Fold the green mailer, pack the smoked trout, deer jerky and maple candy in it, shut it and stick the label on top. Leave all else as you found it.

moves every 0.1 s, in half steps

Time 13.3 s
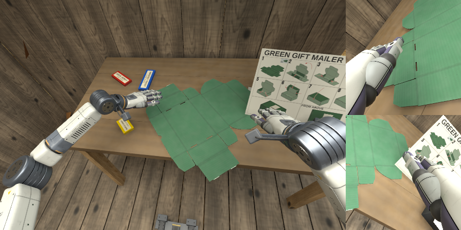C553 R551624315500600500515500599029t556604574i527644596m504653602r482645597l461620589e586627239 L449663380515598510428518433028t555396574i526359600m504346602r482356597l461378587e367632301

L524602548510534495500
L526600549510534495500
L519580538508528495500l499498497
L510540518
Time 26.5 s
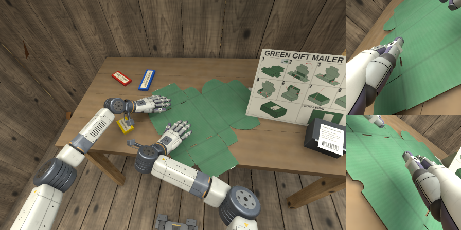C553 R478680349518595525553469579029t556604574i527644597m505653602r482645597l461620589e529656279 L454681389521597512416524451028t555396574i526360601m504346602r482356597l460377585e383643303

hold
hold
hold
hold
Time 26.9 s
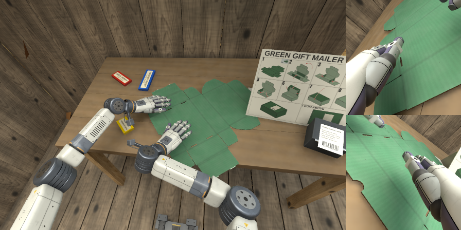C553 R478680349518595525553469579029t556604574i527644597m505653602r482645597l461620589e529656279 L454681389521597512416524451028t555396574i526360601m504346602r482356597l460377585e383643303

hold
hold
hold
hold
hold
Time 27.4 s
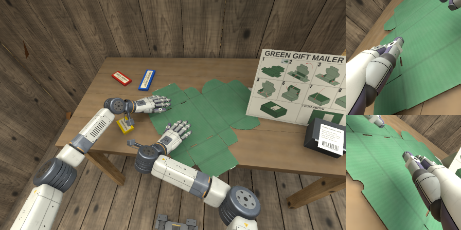C553 R478680349518595525553469579029t556604574i527644597m505653602r482645597l461620589e529656279 L454681389521597512416524451028t555396574i526360601m504346602r482356597l460377585e383643303

hold
hold
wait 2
R540506518500490500500
R580510538500480500500
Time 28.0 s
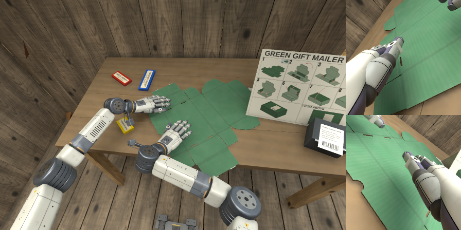C553 R480680350517595526551469580029t556604574i527644597m505653602r482645597l461620589e532656278 L454681389521597512416524451028t555396574i526359601m504346602r482356597l460377585e383643303

R603512546500474500500
R602512545502474501500e590486462
R599512545502474501500e583482462
R600512548502474501500e573480463
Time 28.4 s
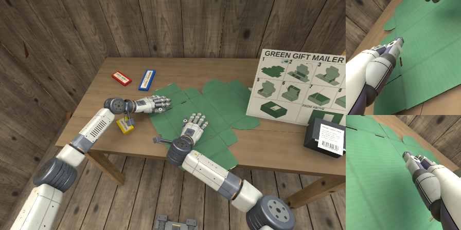C553 R501683360512595529536469588029t556604574i527644597m505653602r482645597l461620589e550653270 L454681389521597512416524451028t555396574i526359601m504346602r482356597l460377585e383643303

R601512546502474501500
R599512545500476500500
R599514545500476500500
R598512547502476501500 L499504502500502500500
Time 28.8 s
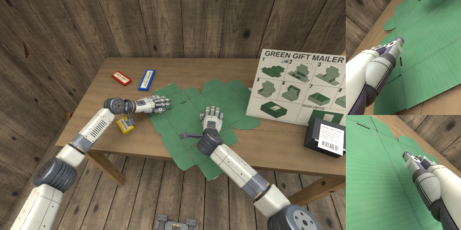C553 R521686370507595530519469593029t556604574i527644597m505653602r482645597l461620589e561650264 L454681389521597512416524451028t555396574i526359601m504346602r482356597l460377585e383643303

R600514544502476501500 L496526502500504500500
R599514538502478501500e524476489 L497550505500508500500
R596514524500486500500e521476489 L498560503
R588514510e519482488 L498556503500504500500
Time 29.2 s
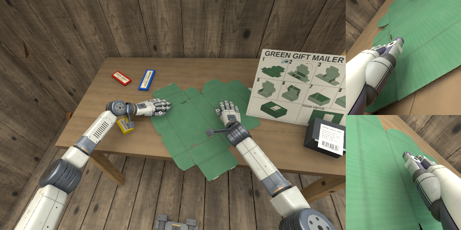C553 R541689378502595531505469595029t556604574i527644597m505653602r482645597l461620589e566645261 L454689390521597511414524455028t555396574i526359601m504346602r482356597l460377585e387646303

R561510500 L499552502
R534504498502500501500 L498548499
R513502499 L492538495499498502500i501499498
L482532491497496505500i501501500
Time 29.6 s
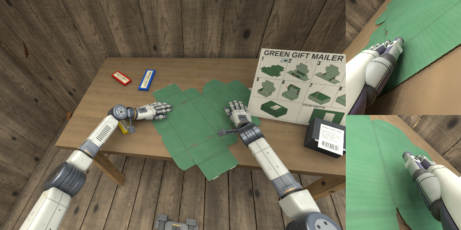C553 R550689377501595532505468595029t556604574i527644597m505653602r482645597l461620589e568644259 L453695390524596513415528455033t555396574i526354594m504343597r482353594l460377585e388649301

L468526487496494507500i501504504m501504505r501501502
L457524482495494508500i501504504r501504505
Rl498502497 L447522479495492508500i501505505m500506507r500505506e439504485
L444522477495490508500i500505505m499506508r499504506e433502482
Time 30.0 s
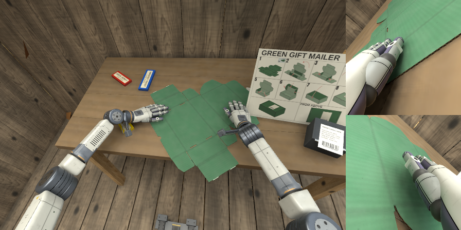C553 R550690377501595532504468595029t556604574i527644597m505653602r482645597l463620589e568644259 L448696387524596515417528453033t555396574i528354593m505342596r483352594l460377585e378652299

Rl496503496 L447524476494490506500i499506505m499507509r499504505e439502481
Rl495503495 L450524478494490506500m499508509r499505506e450504483
Rl495503495 L458522483493492507500i499505504m498509510r499507508
Rl495502495 L466522486493494507500i498506505m498509511
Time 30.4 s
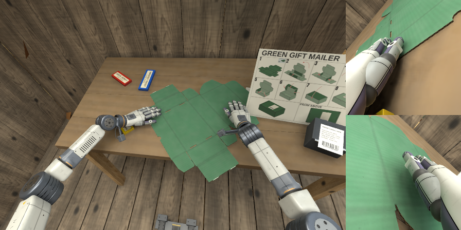C553 R550690377501595531504469595029t556604574i527644597m505653602r482645597l462621587e568644259 L440696383523596516419528448033t555396574i528354592m505342596r483352594l460377585e367652295

Rl495502495 Li498505505m498510511r499507508
Rl494502494 Li498505506m498511512r499508509
Rl494503494 Lm498512513
Rl494503493 L488524497i498505507
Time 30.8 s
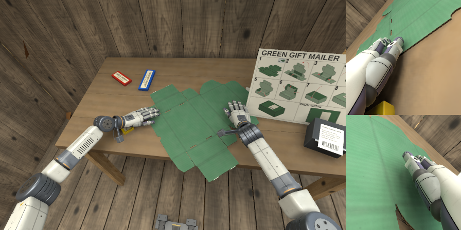C553 R549690377502595531503469595029t556604574i527644597m505653602r482645597l462623585e568644260 L439696382523596517420528448032t555396574i527355593m505343597r482353595l460377585e365653294

Rl494503493 Lm498512513r500508509
Rl493503493 L488522497490496508500i498506507m499513513
Rl494501496 L488518497484496518500i499506507m499513514r500509509
Rl495499500 L489516495478494528500i499506507m499513514r500509509
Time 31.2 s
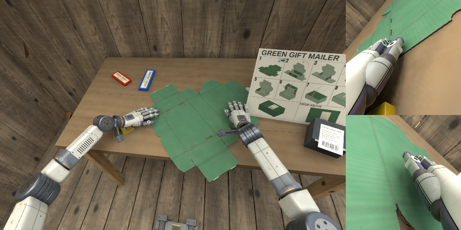C553 R549690377502595531503469595029t556604574i527644597m505653602r482645597l460626579e568644260 L438695382522596516420527447032t555396574i527355594m504344598r482353595l460377585e366651295

Rl495499502 L489516495472494534500i498506507r500509510
Rl495499502 L489520495471494536500i498506507m498514515r500509510
Rl495499502 L490524496468492539500i498504506m498515516r500510510
L489530495468492539500i498505506m498516517r499509509
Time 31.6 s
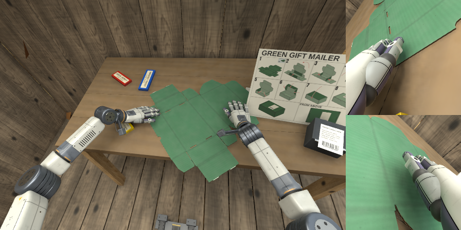C553 R549689377502595532503468595029t556604574i527644597m505653602r482645597l459624582e568644260 L437690381506600505418508443032t555396574i528355595m505343597r483354596l460377585e370644299

R510506506l496499501 L483538497i497507507m498517518r499510510
R515508507l497499501 L476546497480494525500i497506507m497518518
R520508506l497498502 L466550498i497507507m497521520r499510510
R526508504l496499500 L459550498480492521500i497507508m497522521
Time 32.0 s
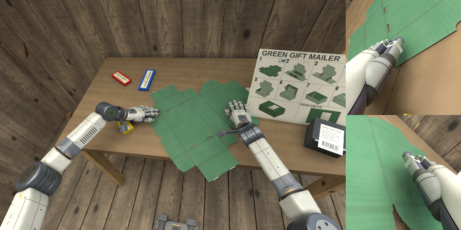C553 R550689377502595532503468595029t556604574i527644597m505653602r482645597l461624584e568643259 L437689381500600503418501443033t555396574i528355595m506342596r483354596l460377585e371642300

R528508504l494499501 L453550496i497508509m496521520r499511511
R530508505l492498501 L447548498481488519500
R530508505l492498502 L450550497i496509510m494525523r498512512
R531510503l488498501 L456550498m493526524r497512512
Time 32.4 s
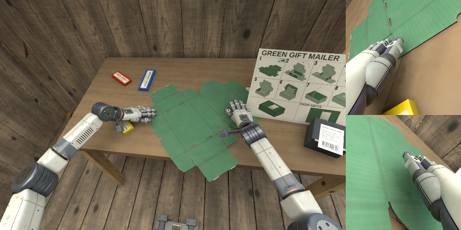C553 R552689377503594533501467595029t556604574i527644597m505653602r482645597l466623585e569643259 L432689380500600502419501442033t555396574i527355595m508342596r484354596l460377585e368642299

Rl487498500 Lm493527524r497512512
Rl485498499 L468550499i497509510m492528525r497513513
Rl484497501 Li497510510r496513513
Rl483497500 Lm492529526
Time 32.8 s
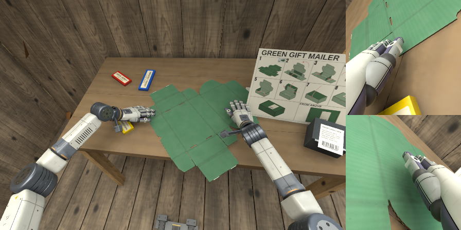C553 R552689377503594533500467595029t556604574i527644597m505653602r482645597l467624584e569643259 L431689380500600502418501442032t555396574i527355595m507342596r484354596l460377585e368642299

Rl482497501 Li497510510m491530526r496513512
Rl482497500 Li497510510m491528524r496513512
Rl482497500 Lm491530525
Rl483497500 Lm491531525r496512511
Rl483497500
Rl482496499 Lm491531525
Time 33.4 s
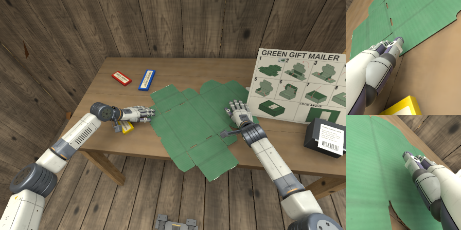C553 R552689377503595533499468595029t556604574i527644597m505653602r482645597l464624584e569643259 L431688380500600503418501442031t555396574i526357597m505344598r482356598l460377585e368642299

Rl482497498 Li499509509m491531525
Rl481496499 Lr497511510
Rl481497498
Rl481497498 Lm491532525
Rl481497498 Lr497510509
Rl481497498
Li499508508r497509509
Rl481496499
Lr497509508
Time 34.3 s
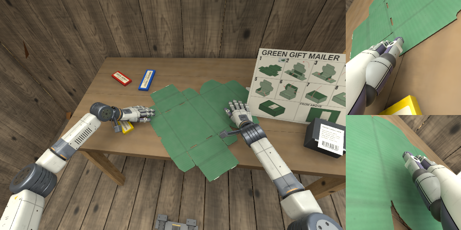C553 R551689377504595532498468595029t556604574i527644597m505653602r482645597l460624584e569643259 L431688380500600503418502442030t555396574i526357597m505344599r482356599l460377585e367642299

Rl482495500 Li500508508m491532525
Lr498508508
Lr498508508
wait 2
Lm490532525r498508507
Li499507508r498507507
hold
Rl483496499
